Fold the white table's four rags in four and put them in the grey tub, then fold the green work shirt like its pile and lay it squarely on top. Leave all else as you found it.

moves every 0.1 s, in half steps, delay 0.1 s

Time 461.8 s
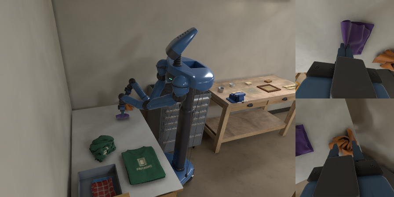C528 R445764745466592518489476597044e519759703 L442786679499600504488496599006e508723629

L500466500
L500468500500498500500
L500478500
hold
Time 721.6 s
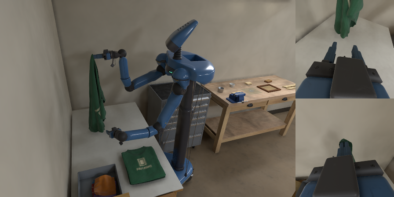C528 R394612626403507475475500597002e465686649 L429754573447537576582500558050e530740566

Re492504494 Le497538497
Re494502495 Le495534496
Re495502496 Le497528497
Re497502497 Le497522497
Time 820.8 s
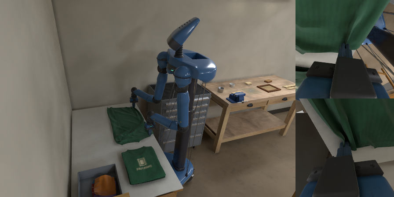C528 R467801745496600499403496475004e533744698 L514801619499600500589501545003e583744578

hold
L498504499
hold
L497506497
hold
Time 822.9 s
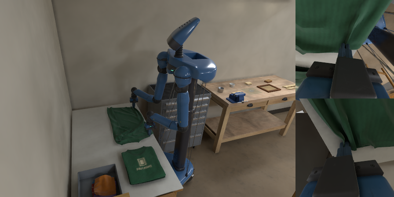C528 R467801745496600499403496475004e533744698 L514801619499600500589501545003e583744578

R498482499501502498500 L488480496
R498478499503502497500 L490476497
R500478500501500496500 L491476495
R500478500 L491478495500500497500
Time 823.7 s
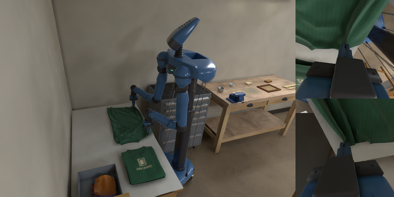C528 R467793745499600500403499476004e532744698 L510792617501600500589499545003e580744581

hold
hold
hold
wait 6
R494482498 L491482495500506500500
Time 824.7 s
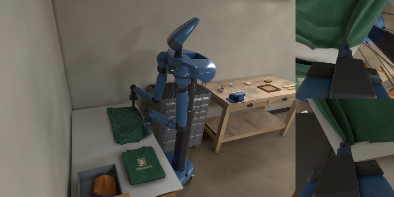C528 R467793745499600500403499476004e532744698 L509792617501600500589500545003e579744581

R488464498 L482468491500510500500
R484462500500500497500 L475466490500512500500
R482468501 L473470489499514502500
R480476499 L473478489499514502500
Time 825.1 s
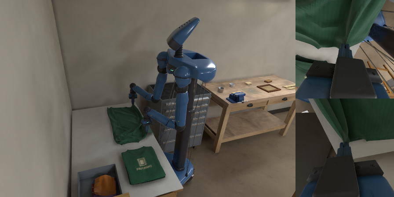C528 R465787745500600500403500476004e529743700 L506787616501600500592499539003e577745583

R478486498 L470486489500512500500
R478492498501498496500 L472494487501510498500
R476498498501500493500 L469498488501508498500
R471502497502500491500 L468502489500506497500
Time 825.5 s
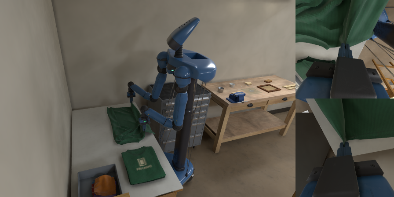C528 R460783744502600500403502475004e525742702 L500783613501600500595499531003e572745585

R468502495502500491500 L466502488500506497500
R465504495502500491500 L464504487501506496500
R467506496503500493500 L464506487501504496500
R480504496 L478504492
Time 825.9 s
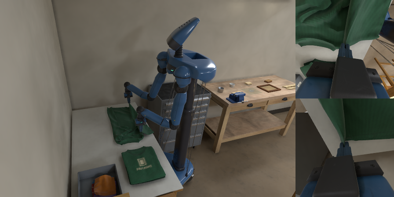C528 R453784744508600502403509476004e517740705 L492784610504600501596496526003e564745588

R494500498 L494500498500502500500
hold
hold
hold
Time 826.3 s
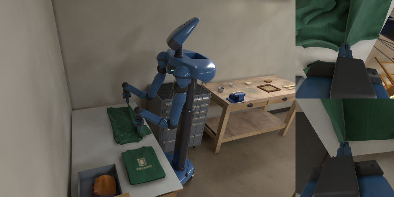C528 R450784743510599503404510476004e515739705 L489784609505600501597495525003e562745588

hold
hold
R488508498499500494500 L490506497501500498500
R480516496502500491500 L481512495
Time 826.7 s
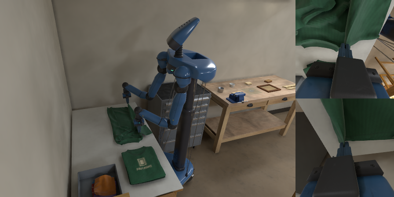C528 R451784743510599503404510476004e515739705 L489784609505600501597495525003e562745588

R477518497503500490500 L478514495500500497500
R478522495503500490500 L478516495501500496500
R480522496503500490500 L481518495
R484522497503500490500 L485518496500500497500
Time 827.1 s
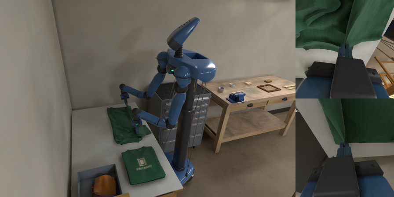C528 R446789742517598504405518476004e508736706 L485787608507600502597493525003e557744589

R487522497503500487500 L488520496501500496500
R488524498504500485500 L488522496
R487526500504500485500 L487524497500500497500
R490526500503500487500 L488522498501500496500
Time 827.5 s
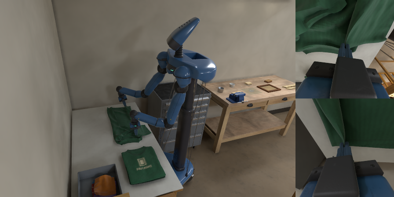C528 R443794742527596506407528476004e500732708 L482792607510599503596490525003e554743589

R494516501502500491500 L494514498
L498504499
R501498498
hold
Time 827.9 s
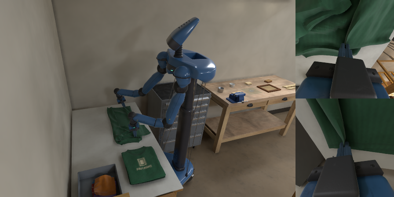C528 R441798742534594508409535477004e495729709 L480796607512599503596488525003e552743590

hold
hold
hold
hold
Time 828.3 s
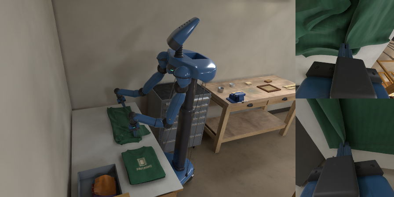C528 R441798742534594508409535477004e495729709 L480795607512599503596488525003e552743590

hold
hold
hold
hold
hold
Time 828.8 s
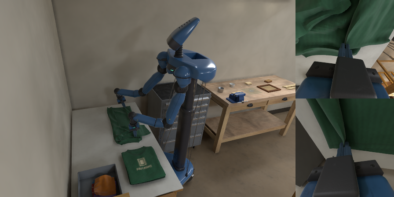C528 R441798742534594508409535477004e495729709 L480795607512599503596488525003e552743590

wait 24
L498500499500500500519
L496500499
L493498499
L491498498
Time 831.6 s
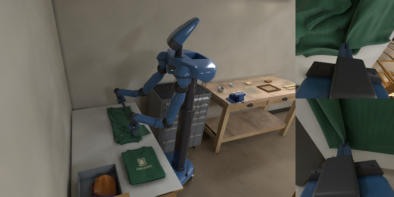C528 R441798742534594508409535477004e495729709 L480796607512599503596488525004e551743590

L493500497
L494500498
hold
hold
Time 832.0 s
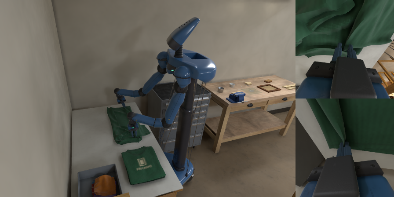C528 R441798742534594508409535477004e495729709 L478795607512599503596488525022e550743590

hold
hold
hold
L503500500
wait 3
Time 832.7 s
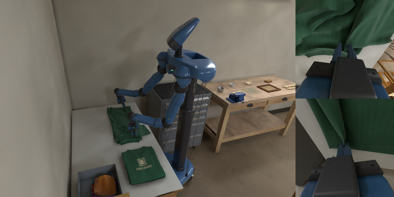C528 R441798742534594508409535477004e495729709 L478795607512599503596488525022e550743590

L500468500499502504522
L499440502498502506500
L503444503498498506500
L509458505498494506500
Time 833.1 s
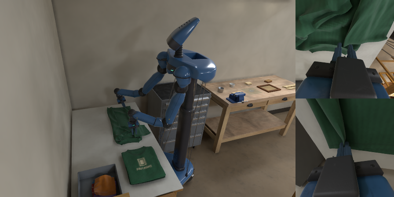C528 R441798742534594508409535477004e495729709 L478787607508600502597491524029e550743590

L527468514498492506500
L545474527499492507500
L559482532500490510500
L564486536500488513500
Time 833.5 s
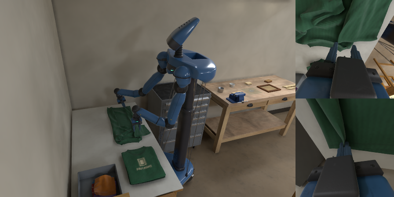C528 R441798742534594508409535477004e495729709 L486781611503600501595497530044e556744589

L562492535499490507500
L558500534497490497500
L553508533499490494500
L549514535500490497500
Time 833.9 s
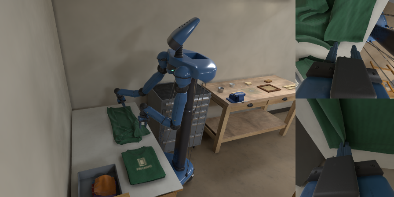C528 R441798742534594508409534477004e495729709 L499780619499600499592501538044e568745587

L548520536501490498500
L545522534501492498500
L530516520500494500500
hold
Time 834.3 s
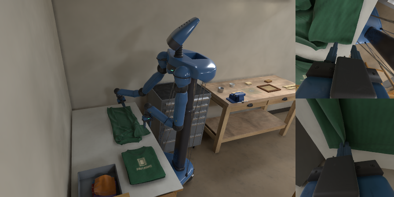C528 R441798742534594508409535477004e495729709 L509784626500600499590500544044e573745584

hold
hold
hold
hold
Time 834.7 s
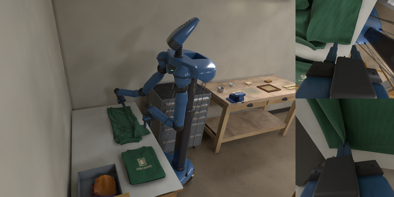C528 R441798742534594508409535477004e495729709 L509784626500600500589501545044e574745583

L502500504500500500496
L498506522
L493514538500500503500
L493520541499500504500
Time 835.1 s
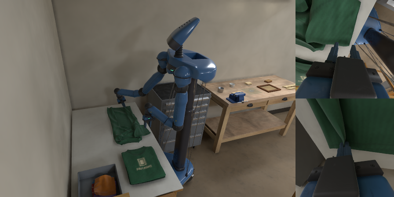C528 R441798742534594508409535477004e495729709 L509785629499600499589501545040e573745584

L494524536497500503500
L495526529497500503500
L495528522500500503500
L496536515
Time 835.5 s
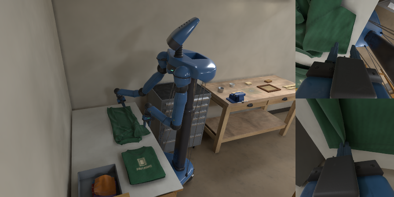C528 R441798742534594508409535477004e495729709 L507791637497600498589504545040e569745586

L497538510
L498524506
hold
hold
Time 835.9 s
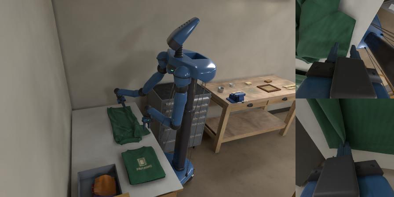C528 R441798742534594508409535477004e495729709 L507797639496600498589504545040e569745587

hold
L501506498499498502500
L501512498
L501514498
L500514500
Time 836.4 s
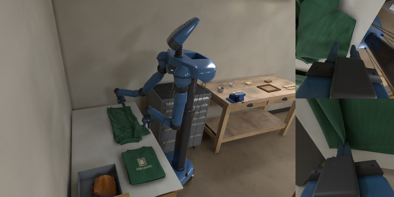C528 R441798742534594508409535477004e495729709 L507799638496600498589505546040e569745587

hold
hold
hold
L500500500499500502497
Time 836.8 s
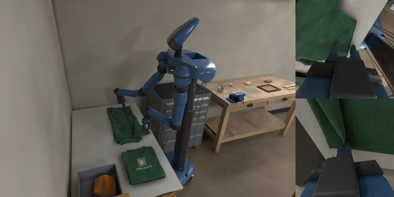C528 R441798742534594508409535477004e495729709 L507800639496600498589505546040e569745587

hold
hold
hold
L501500498500500500497
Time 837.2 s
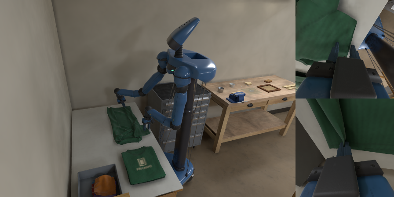C528 R441798742534594508409535477004e495729709 L507801639495600497589506546037e569745587

hold
L500500500500500500497
hold
L500502500500500500497
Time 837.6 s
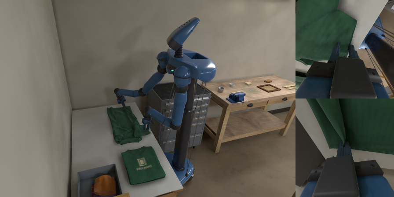C528 R441798742534594508409535477004e495729709 L507801638495600497589506546031e569745587

L500504500
L500506500500500500497
L500506500
L500506500500500500497
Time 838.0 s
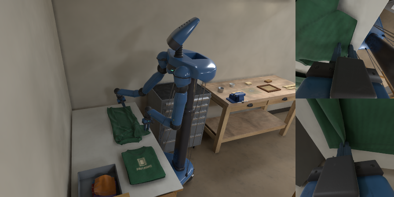C528 R441798742534594508409535477004e495729709 L507801638495600497589506546025e569745587

hold
L500506500500500500497
hold
L498504499500500500497
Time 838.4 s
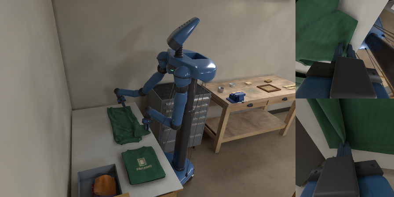C528 R441798742534594508409535477004e495729709 L507801639495600497589505546019e569745587

hold
L501504498500500500497
hold
L501506498500500500497
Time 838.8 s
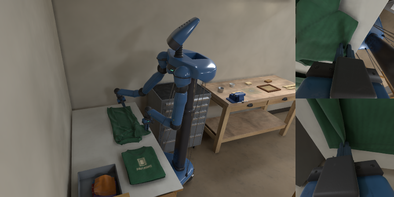C528 R441798742534594508409535477004e495729709 L507801639495600498589505546014e569745587

hold
L501506498500500500497
hold
L501504498500500500497
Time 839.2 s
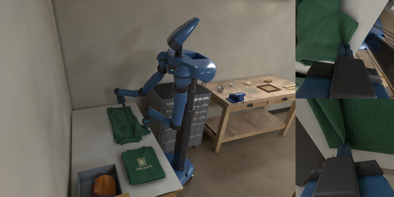C528 R441798742534594508409535477004e495729709 L507801639495600498589505546007e569745587

hold
L500506500
hold
L500506497
L497506497500500500507
L495504496
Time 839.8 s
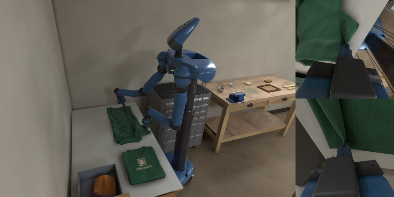C528 R441798742534594508409534477004e495729709 L507801639495600498589505546003e569745587

L494504495
L494506495
R500500500 L494504495
L494504495
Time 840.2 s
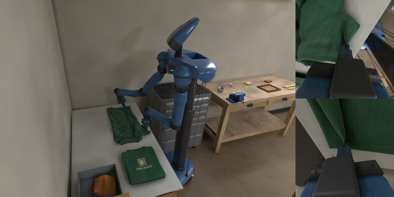C528 R441798742534594508409535477004e495729709 L506801638495600498589505546003e569745587

L495506496
L495506496
L494504495
hold
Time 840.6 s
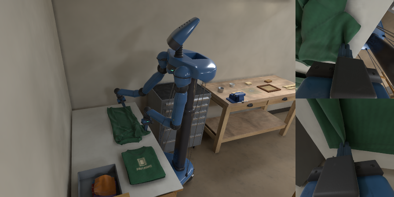C528 R441798742534594508409534477004e495729709 L505801637495600498589505546003e569745587

L497504497
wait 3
L498504499500498500504
hold
hold
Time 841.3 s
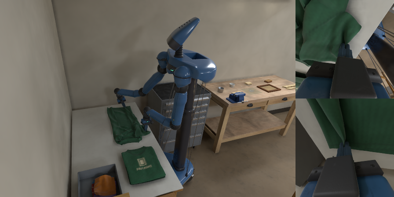C528 R441798742534594508409535477004e495729709 L504801637495600498588505546003e568745587

hold
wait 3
L494490498500502497500
L491480495500504497500
L490476497501504498500
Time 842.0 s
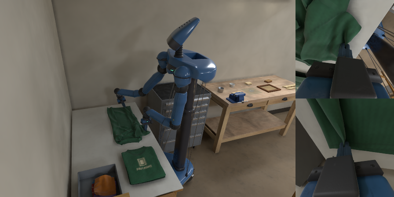C528 R441798742534594508409535477004e495729709 L503800637496600498589504546003e568745588

L490474497503502497500
L491472495501502496500
L491472495501504496500
L490474497
